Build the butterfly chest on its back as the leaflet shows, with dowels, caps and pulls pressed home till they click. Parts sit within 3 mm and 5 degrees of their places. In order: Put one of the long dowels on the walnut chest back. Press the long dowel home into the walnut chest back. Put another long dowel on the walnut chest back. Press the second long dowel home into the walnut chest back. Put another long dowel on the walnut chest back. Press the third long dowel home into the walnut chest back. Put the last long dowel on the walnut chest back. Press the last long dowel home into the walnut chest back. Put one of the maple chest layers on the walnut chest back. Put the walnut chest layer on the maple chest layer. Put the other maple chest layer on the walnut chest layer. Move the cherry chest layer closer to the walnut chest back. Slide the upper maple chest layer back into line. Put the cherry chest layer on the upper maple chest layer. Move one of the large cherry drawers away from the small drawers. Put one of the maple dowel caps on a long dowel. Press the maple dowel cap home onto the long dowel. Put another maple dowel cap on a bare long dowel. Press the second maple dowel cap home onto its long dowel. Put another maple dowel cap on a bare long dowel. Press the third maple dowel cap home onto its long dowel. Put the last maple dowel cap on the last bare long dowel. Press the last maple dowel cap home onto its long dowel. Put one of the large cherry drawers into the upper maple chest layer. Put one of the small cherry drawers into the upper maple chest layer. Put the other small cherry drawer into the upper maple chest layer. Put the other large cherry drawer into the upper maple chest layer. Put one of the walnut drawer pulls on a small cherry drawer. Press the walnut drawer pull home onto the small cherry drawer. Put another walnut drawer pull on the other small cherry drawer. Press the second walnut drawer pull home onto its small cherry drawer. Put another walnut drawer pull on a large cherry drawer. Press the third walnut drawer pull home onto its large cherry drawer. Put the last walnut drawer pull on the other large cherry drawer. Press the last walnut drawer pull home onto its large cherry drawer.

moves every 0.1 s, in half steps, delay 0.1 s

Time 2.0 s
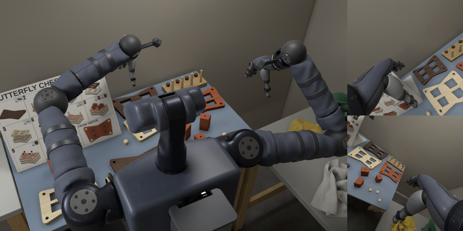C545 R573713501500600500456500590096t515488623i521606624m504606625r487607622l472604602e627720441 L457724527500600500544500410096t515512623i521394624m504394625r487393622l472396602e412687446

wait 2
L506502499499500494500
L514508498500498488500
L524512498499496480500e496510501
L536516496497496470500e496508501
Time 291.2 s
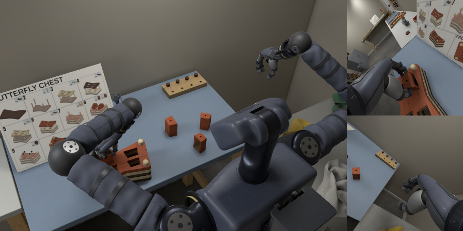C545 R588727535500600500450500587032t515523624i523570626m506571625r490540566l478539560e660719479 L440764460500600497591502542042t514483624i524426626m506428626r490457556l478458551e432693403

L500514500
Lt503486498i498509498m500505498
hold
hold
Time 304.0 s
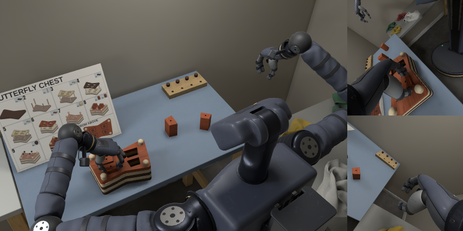C545 R588727535500600500450500587032t515523624i523570626m506571625r490540566l478539560e660719479 L446766451500600500407501463037t514481624i523430626m506428626r490457556l478458551e420729367

L500488500t500503500i500496500m500496500
L500480500t500506500i500492500m500494500r500501502l500501501
L500468500t500504500r500501504l501503503
L500462500498500500500t501502500l501502505
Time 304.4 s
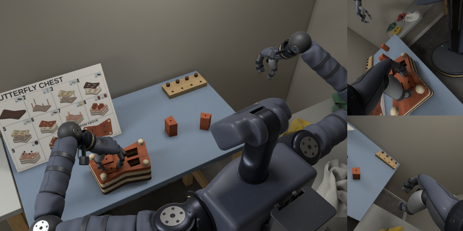C545 R588727535500600500450500587032t515523624i523570626m506571625r490540566l478539560e660719479 L446763451500600500407500463048t514485624i523424626m506422626r490458557l478459551e419728368

L500474500m500499499r500501506
hold
Lr500501504l500499503
Lt500499500r500500502
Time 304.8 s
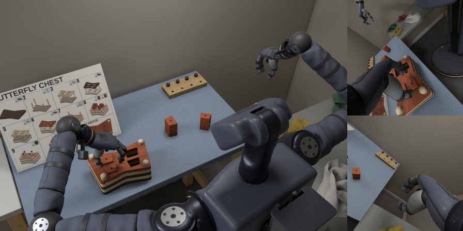C545 R588727535500600500450500586032t515523624i523570626m506571625r490540566l478539560e660719479 L446759451500600500407500463051t515486624i523421626m506420625r490459563l478461556e419727369

R496502499500498500500t500496500i500504500m500504500 L500498498500498500500r500500502l500500502
R475514494500490500500t500488500i500512500m500511500 L495484493500486500500
R449528486500480500500 L485468484500470502500l501500501
R426540480500472500500 L475460472500456500500l501500501
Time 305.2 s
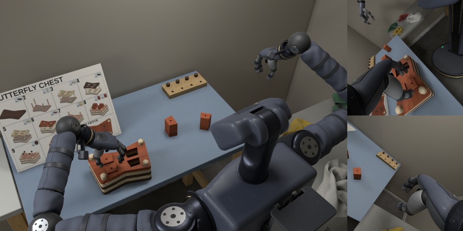C545 R585729534500600500446500584047t515516624i524578626m506578626r490540566l478539560e660718480 L445757450500600500410500456050t515486624i523421626m506420625r490459566l478461558e419725365

R413546476500466500500 L467460461502450500500
R411550476500464500500 L460462454502446500500
R411550476500464500500 L458466452500446500500
R411552476500464500500 L460468452500446500500
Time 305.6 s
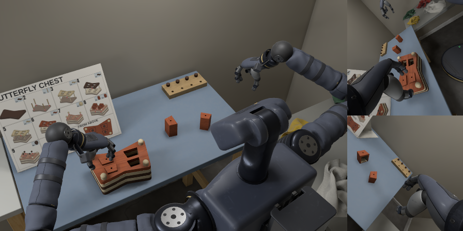C545 R566739530501600500427500568056t515511624i523582626m506582626r490540566l478539560e654715487 L438748441500600500433500426050t515486624i523421626m506420625r490459566l479461559e421721348

R411552476500464502500 L460472452500446500500
R411554478500464502500e452482542 L458474452500446500500
R413554478500464502500e446482543 L456472453500446500500
R420556481500466502500e444488542 L456472453500446500500
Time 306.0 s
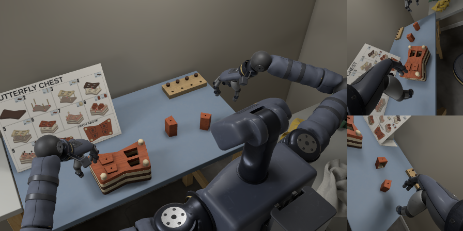C545 R547751525501600500411501546056t515511624i523582626m506582626r490540566l478539560e644711496 L429742431500600500468500405050t515486624i523421626m506420625r490459566l479461559e426718333

R430556483500468500500e449494537 L457474450498446500500
R451554488500474500500e460500527 L457474450498446500500
R470546493500482502500 L457474450500446500500
R487526496500490502500 L460472452500446500500
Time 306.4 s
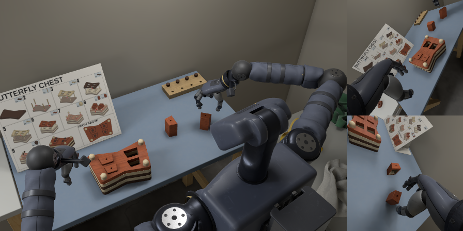C545 R534763521501600500403501525056t515511624i523582626m506582626r490540566l478539560e635710502 L419737420500600500508500400050t515486624i523421626m506420625r490459566l479461559e431717322

L460472452500446500500
L458472452500446500500
L458474452500446500500
L463478458498452500500
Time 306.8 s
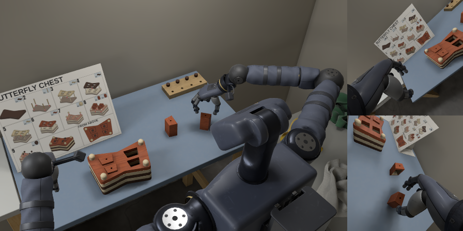C545 R533765521500600500403500523056t515511624i523582626m506582626r490540566l478539560e635711502 L410731410500600500547500412050t515486624i523421626m506420625r490459566l479461559e435716316

L470482464498462500500
L483490481500478500500
L495496493500492500500
R500500500
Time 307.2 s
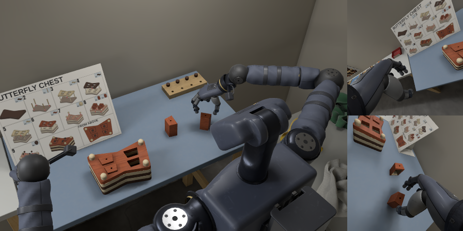C545 R533765521500600500403500523056t515511624i523582626m506582626r490540566l478539560e635711502 L405727404500600500566500425050t515486624i523421626m506420625r490459566l479461559e436716315

hold
R500504500
R501518504
R501534506
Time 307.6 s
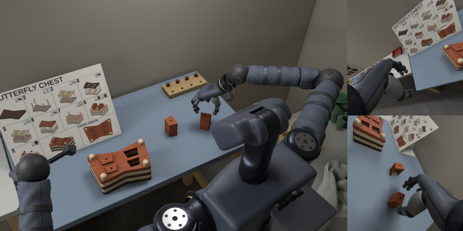C545 R533766521500600500403500523056t515511624i523582626m506582626r490540566l478539560e635711502 L405727404500600500566500425050t515486624i523421626m506420625r490459566l479461559e436716315

R501538504
R500530502
R500516500
hold
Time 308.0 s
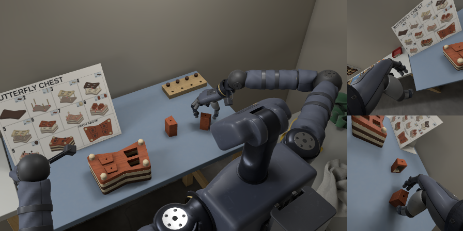C545 R533773522500600500403500523056t515511624i523582626m506582626r490540566l478539560e634713503 L405727404500600500566500425050t515486624i523421626m506420625r490459566l479461559e436716315

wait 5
Rt500506500i500496500m500495500
hold
Ri500495500m500495500
Rt500504500i500495500m500495500
